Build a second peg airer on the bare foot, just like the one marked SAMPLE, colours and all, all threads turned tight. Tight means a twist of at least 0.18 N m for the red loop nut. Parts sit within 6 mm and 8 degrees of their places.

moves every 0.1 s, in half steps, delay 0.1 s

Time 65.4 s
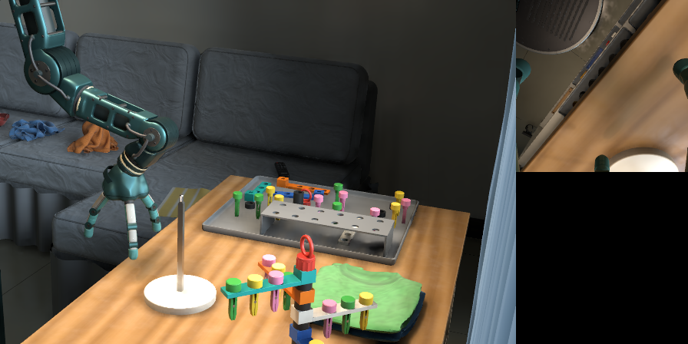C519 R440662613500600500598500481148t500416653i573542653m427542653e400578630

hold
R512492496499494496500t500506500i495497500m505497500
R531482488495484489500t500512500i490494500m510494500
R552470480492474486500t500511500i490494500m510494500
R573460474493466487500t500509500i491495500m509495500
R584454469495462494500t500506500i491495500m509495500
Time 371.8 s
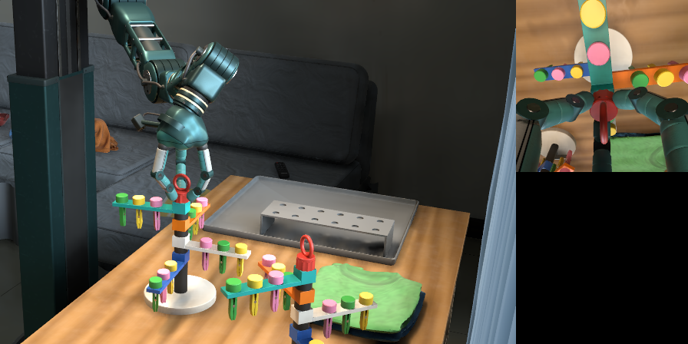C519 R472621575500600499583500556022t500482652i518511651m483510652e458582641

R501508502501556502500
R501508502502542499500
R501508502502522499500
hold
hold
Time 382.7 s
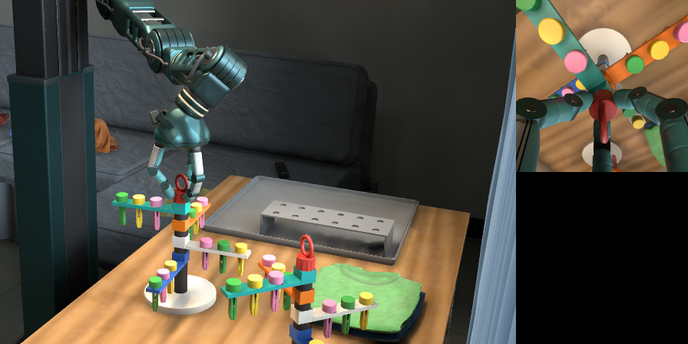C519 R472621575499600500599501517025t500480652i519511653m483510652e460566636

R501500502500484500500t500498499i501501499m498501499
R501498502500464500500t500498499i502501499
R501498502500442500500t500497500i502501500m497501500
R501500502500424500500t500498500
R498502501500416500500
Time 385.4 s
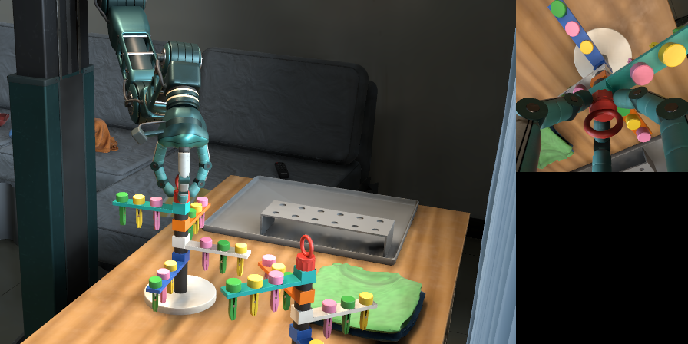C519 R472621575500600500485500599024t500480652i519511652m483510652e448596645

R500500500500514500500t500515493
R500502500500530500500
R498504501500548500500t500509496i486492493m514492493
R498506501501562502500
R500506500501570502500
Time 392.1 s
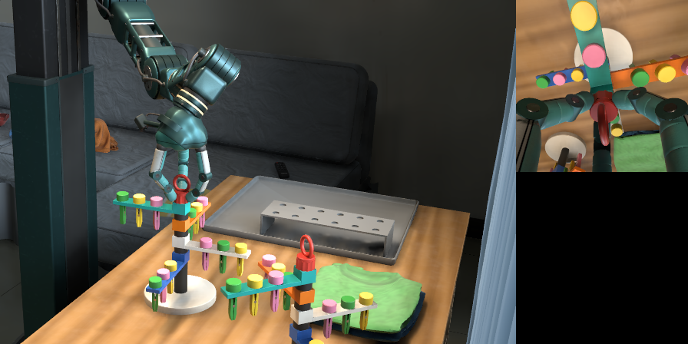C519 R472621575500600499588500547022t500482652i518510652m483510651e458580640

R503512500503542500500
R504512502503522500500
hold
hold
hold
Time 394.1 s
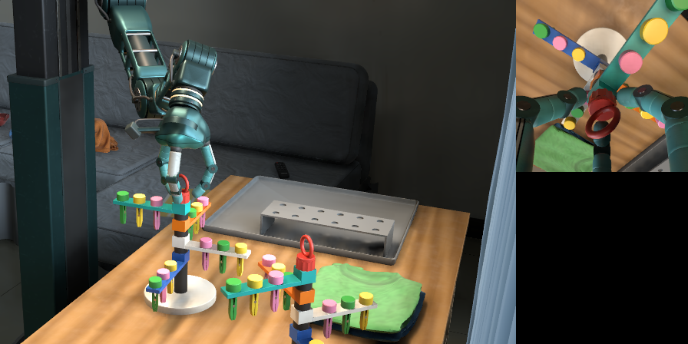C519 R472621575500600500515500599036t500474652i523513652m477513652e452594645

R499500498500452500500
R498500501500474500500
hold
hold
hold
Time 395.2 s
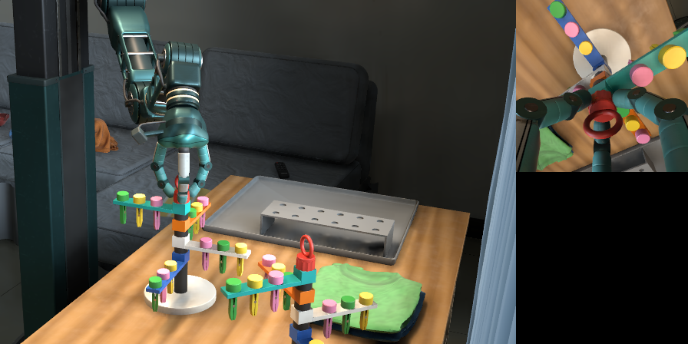C519 R472621575500600500485500599026t500479653i518511653m481511653e448596645

Rt500509495i488493494m511494494
Rt500515492i481489489m518490489
R500502500500508500500t500516492i479488488m519489489
R500504500500522500500
R500506500500538500500
R500508500500556500500
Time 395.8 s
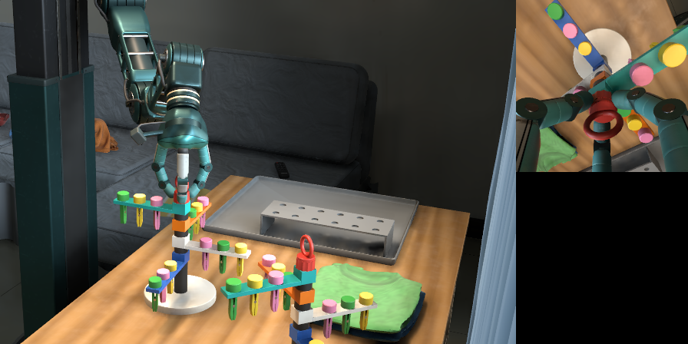C519 R472621575500600500492500600023t500481652i517510652m483510651e449596646

R501510502500568500500
R501512502500570500500
R501512502501562502500
R501512502501550502500
R501512502503532500500
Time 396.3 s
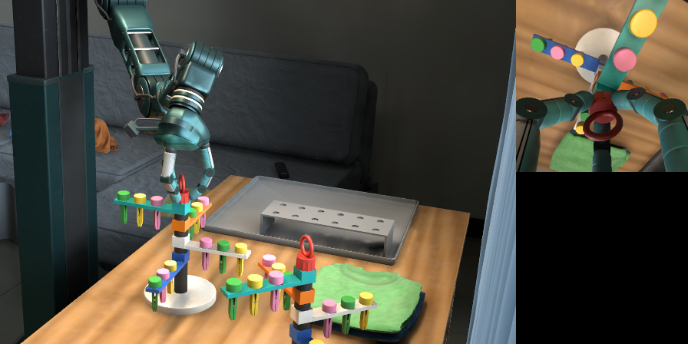C519 R472621575500600499546501589023t500481652i517510652m483510651e454592645

R500512500503516500500
hold
hold
R503512500501514502500
R503512500500532500500
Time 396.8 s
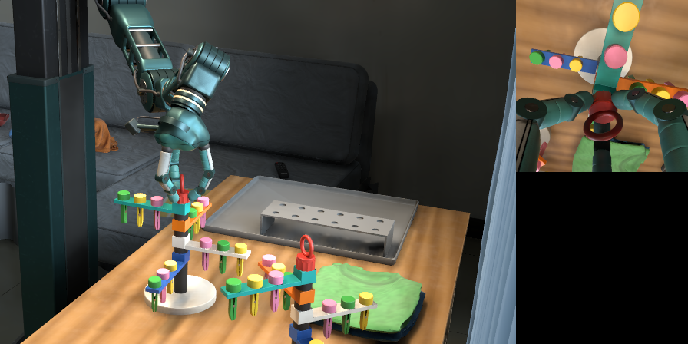C519 R472621575500600499558501581023t500481651i517510652m483510651e455589644

R503512500502550499500
R503512500503562500500
R503512500503570500500
R503512500500570500500
R503512500500558500500
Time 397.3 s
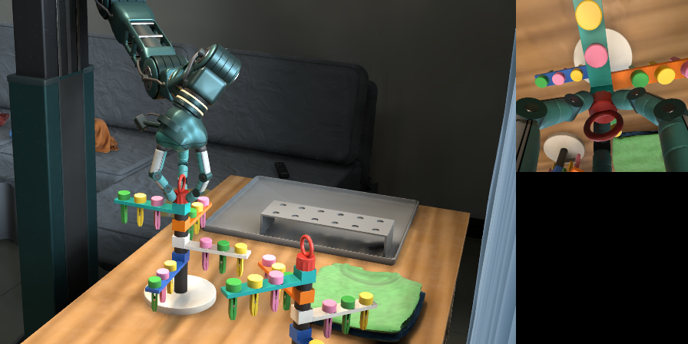C519 R472621575500600500588500548023t500481652i517510652m483510651e458579640

R503512500503542500500
R503510498502524499500
R503510498500510500500
R503510498500504500500
hold
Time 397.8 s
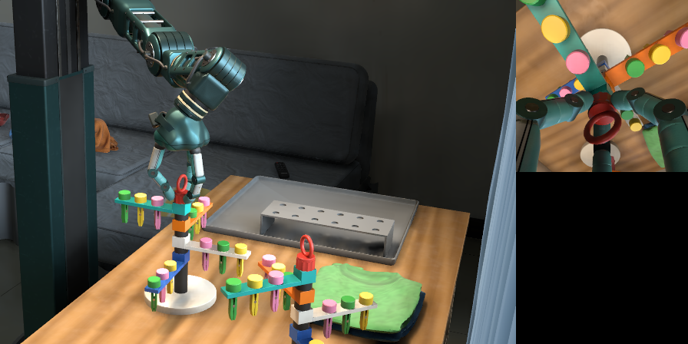C519 R472622575500600500598500518022t500481651i517510652m483510651e460568637

hold
R503506498t500511495i485491492m515492493
R503502498t500504499i495497498m505497498
R503500498t500499500i501500500m499500500
Rt500499500
R502502499t500498500i501500500m499501500
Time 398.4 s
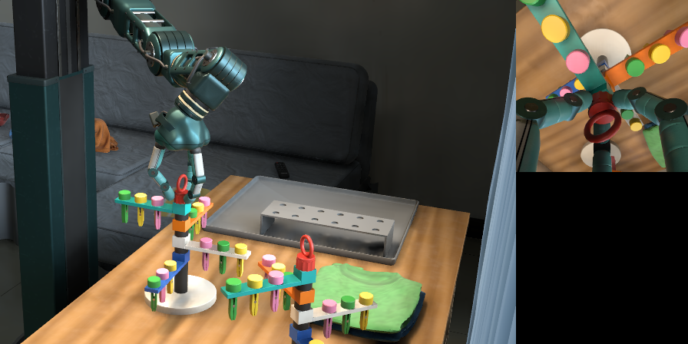C519 R472621575500600500598500518026t500479652i519511652m482511652e460568637

R500502500500498500500i501500500m498501500
R500500500500482500500t500495499i505503499m495503500
R500500500500464500500t500492499i507504499m494503500
R500502500500448500500t500494501i506503500
R500502500500440500500t500497501m497502501
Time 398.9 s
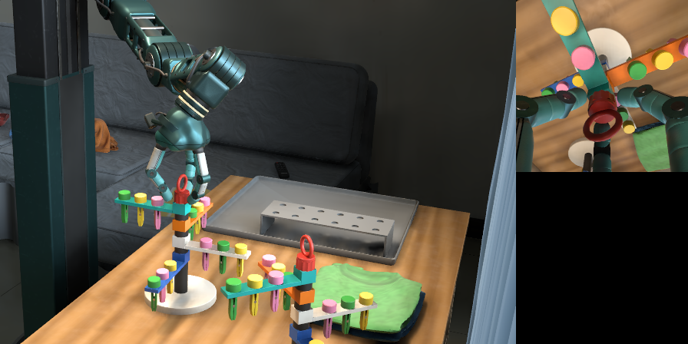C519 R472622575500600500594500535039t500472651i524514652m477513652e459574638

R501504502500450500500i501500501
R501510502500468500500
R500518500500484500500
R500524500
R500516500
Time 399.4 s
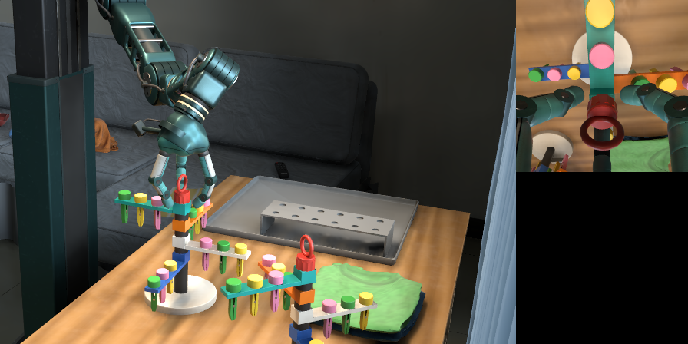C519 R473624575500600500578500563043t500471652i526515653m474515653e457585642

R500506500
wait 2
Rt500505500i495497500m505497500
hold
Rt500505500i495497500m505497500
Rt500505500i495497500m505497500
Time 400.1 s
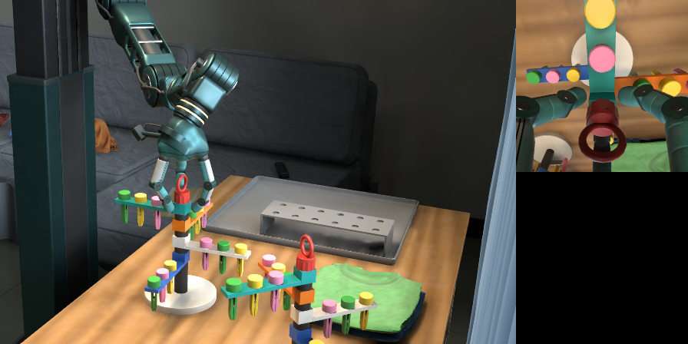C519 R473626575500600500578500563035t500474652i523513653m478513653e457586643

Rt500505500i495497500m505497500
Rt500501500i499499500m505497500
Rt500499500m505497500
Rt500504498i494497497m504498498
Rt500511496i486492494m510494495
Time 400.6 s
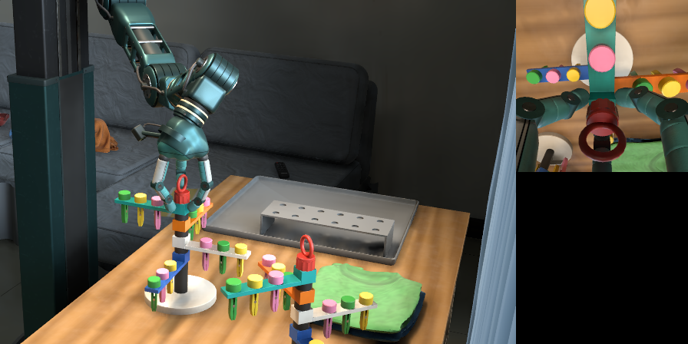C519 R473626575500600500578500563027t500476653i520512653m484509653e457586643

Rt500515494i482490491m514492491
Rm513492492
Rt500513495i484490492
R498500501i484490492
R498502501i484490492
R498506501500498500500
R498508501500494500500t500513494i483489491m513492492
R498510501500490500500t500515493i481488490m515491491
R498510501500486500500t500516493i479487489m517490490
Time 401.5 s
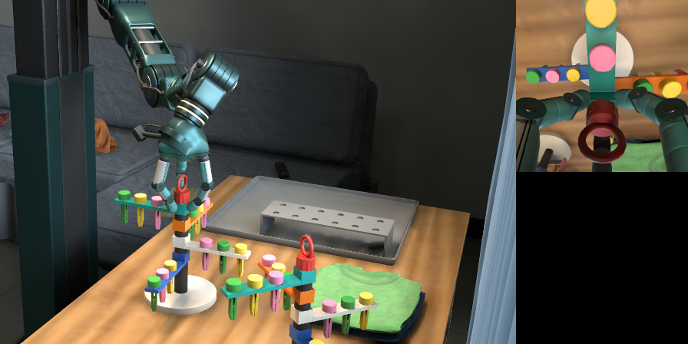C519 R473626575500600499577501564023t500479652i519511653m485509652e457586643

R498508501500482500500t500517492i479486488m518489489
R497508500502480499500i479486488
R497508500502482499500i479486488m517490490
R497508500500484500500i479486488
Ri479486488
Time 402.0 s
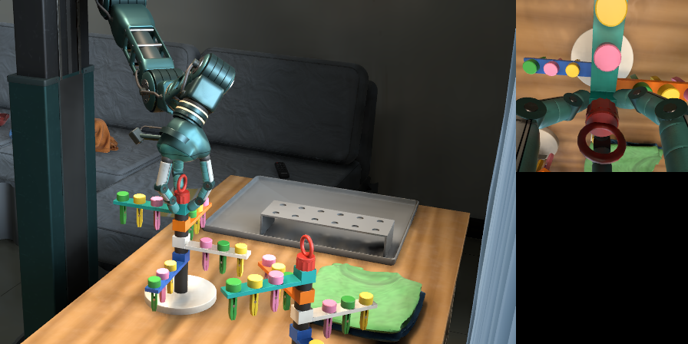C519 R473626575500600500567500575022t500479652i519511652m486508651e456589644

Ri479486488
Ri479486488
Ri479486488m516491491
Ri479486488
Ri479485488
R496508498501496502500i479485488
Ri479485488
R494508499500498500500i480485488
Ri480485488
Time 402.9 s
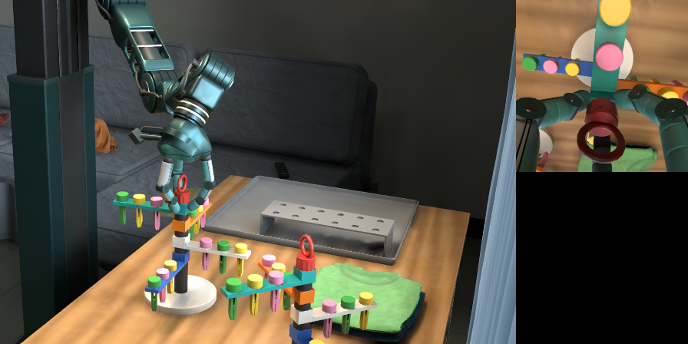C519 R473626575500600500564500577022t500479652i519511652m486508651e456590644

Ri480485488
R496508498500496500500i480485488
R496508498500494500500i480485488
R494508499500490500500t501517492i480484488
R494508499500486500500t501517492i480484488
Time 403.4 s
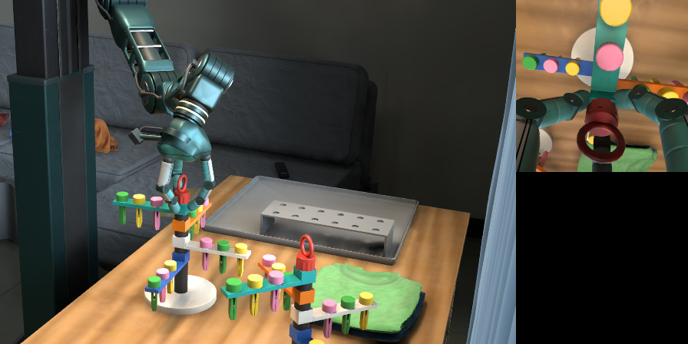C519 R473626575500600499563500578022t500479652i519511652m487508651e456590645

R496508498501486502500t501517492i480484488
R494508499501488502500t501517492i480484488
R494508499500490500500t501517492i480484488m515492491
Rt501517492i480484488
Rt501517492i480483488
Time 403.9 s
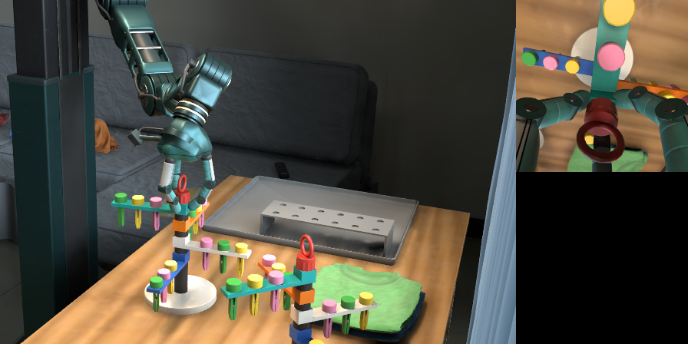C519 R473626575500600499556501583022t500479652i519511652m487508651e455592645

Rt501517492i481483488
Rt501517492i481483488m515492492
Rt501517492i481483488
Rt501517492i481483488
Rt501517492i481483488m514492492
R493508497500502500500t501517492i481483488
R493508497500504500500t501517492i481483488
R494508499501506502500t501517492i481483488
Rt501517492i481483488
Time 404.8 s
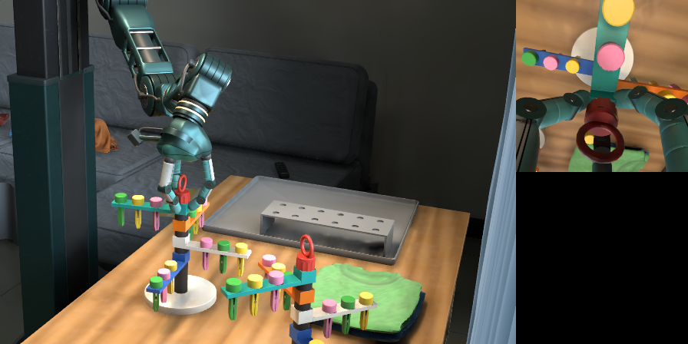C519 R473626575500600499557501582022t500479652i519511652m487508651e455592645

Rt501517492i481483488
R494508499500500500500t501517492i481483488
Rt501517492i481483488m513493493
Rt501517492i481482488
Rt501518492i481482488
Rt501518492i481482488
R494504499t501509496i490491495m507496497
R494498499t500500499i499500500m501500500
R494496499t500499500i501500500m499500500
Rt500499500i501501500m499501500
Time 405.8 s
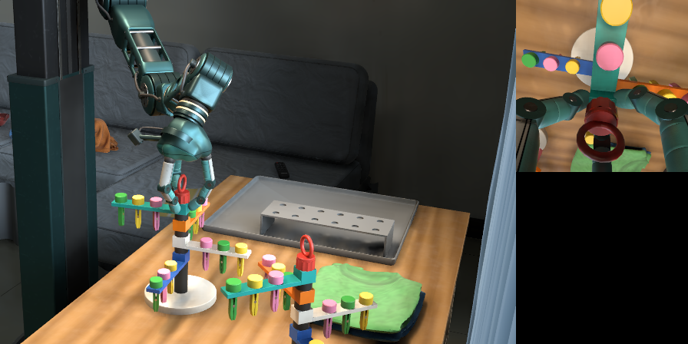C519 R473626575500600500558500581024t500478652i519511653m486508652e455591645

Rt500499500i501501500m499501500
Rt500498499i501501499m498501499
Rt500492500i506503499m491505499
Rt500494500i506504499m490506499
Ri504503500m491505500
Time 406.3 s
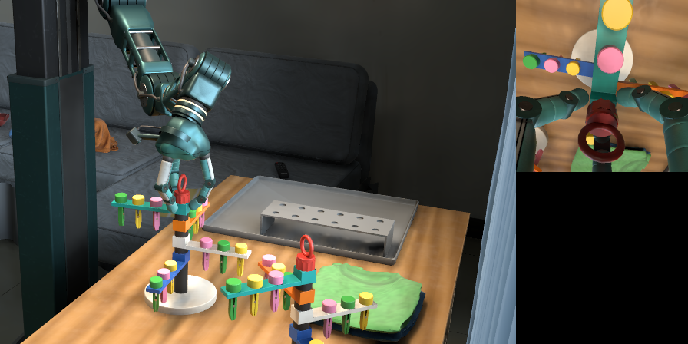C519 R472626575500600500558501581033t500474652i523513652m481511652e455591645

Ri501500500m497502501
hold
hold
Rt500496500i502501500m498501500
R500502500
hold
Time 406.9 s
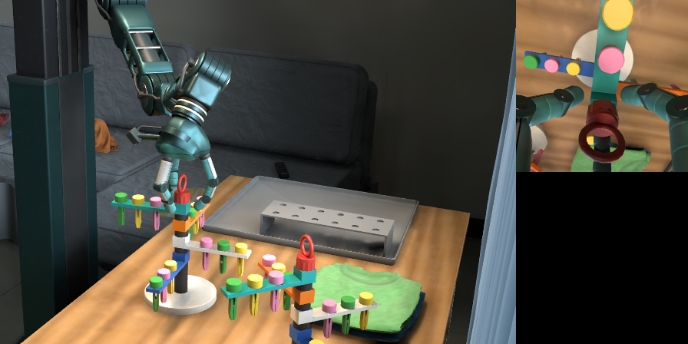C519 R472626575500600500558501581045t500470652i527515652m474515652e455591645

hold
R500496500
R500488500
R500472500
R500456500m499500500
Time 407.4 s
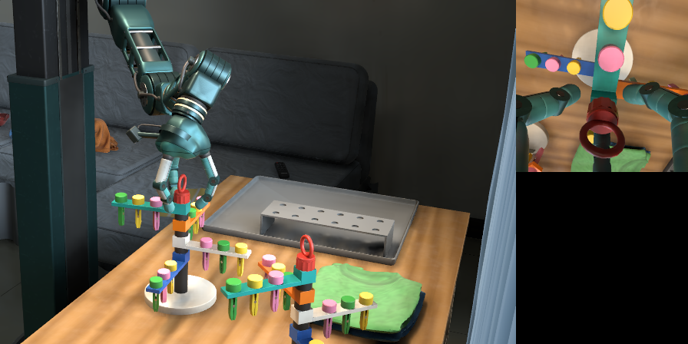C519 R472624575500600500558501581049t500467652i528516652m472516652e455591645

R500440500
R500432503499500498500
R497430512492500496500
R490432524484500495500
R484438543473500490500
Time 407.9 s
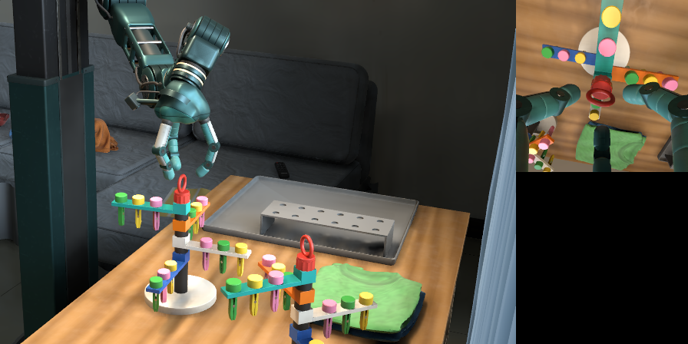C519 R472608576502600495558503581050t500467652i528516652m471517652e456586642

R480444554465500486500
R477444564459500485500
R473438572454500484500
R473440572453500482500
R476450562461500484500
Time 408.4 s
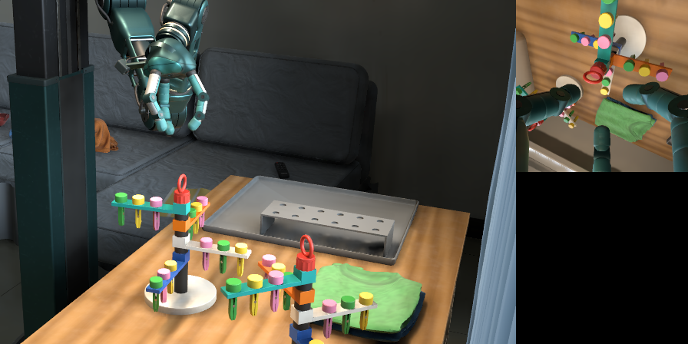C519 R466591591515590459560525576050t500466652i528516652m471517652e454601652

R484466543473500490500
R492484520
R498496504497500500500
R500500497
hold
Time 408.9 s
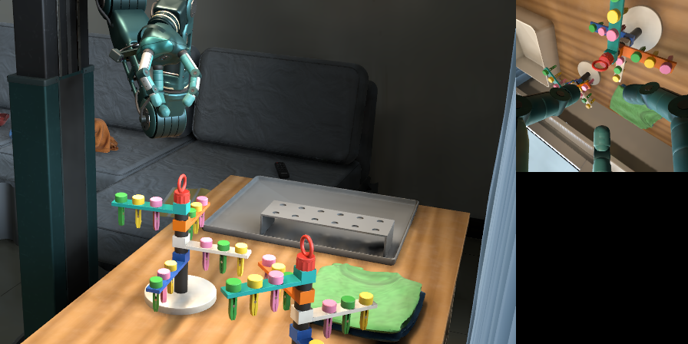C519 R464585599521581445562533571050t500466652i528516652m471517652e454607658

hold
hold
hold
hold
hold
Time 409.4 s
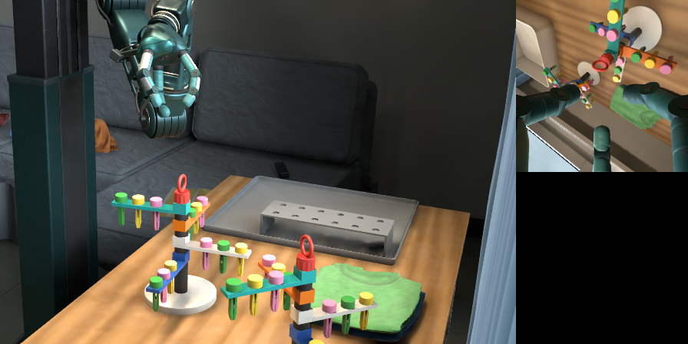C519 R464585598521581445562533571050t500466652i528516652m471517652e454607658

hold
hold
hold
hold
hold
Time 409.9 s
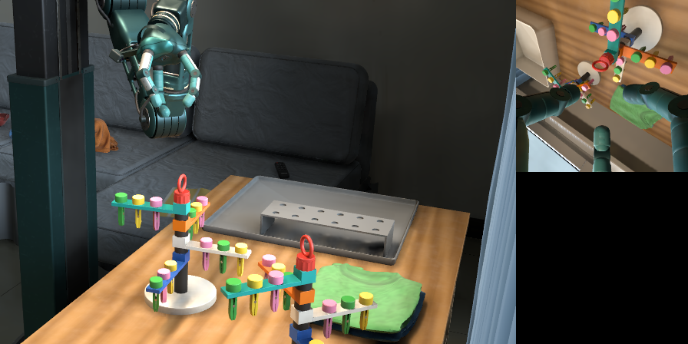C519 R464585598521581445562533571050t500466652i528516652m471517652e454607658

done
